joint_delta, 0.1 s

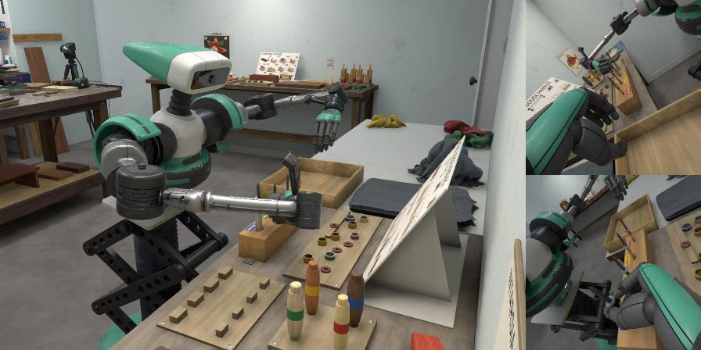R joints 107 46 -97 74 159 -106 -18, 439 -171 119, -94 6 -34, 11 98 -13, 0, tips 15 40 124, 17 52 126, 7 44 70, -10 40 62, -21 39 57. L joints 70 91 -41 106 147 -80 -68, 427 291 150, 3 -34 -94, -8 94 -34, 34, tips 15 -22 125, 21 -71 125, 4 -71 126, -12 -72 122, -27 -74 109. Torso joints 136. Base. Camera 901 -1038 524, -43 84 -32, 89 45 0

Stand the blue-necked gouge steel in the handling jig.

R465490522480488490502500t500502500i500498499m500500500r500500501l500500500 L500501500501501500500499t500500500i500500500m500500500l500500500 B500500500
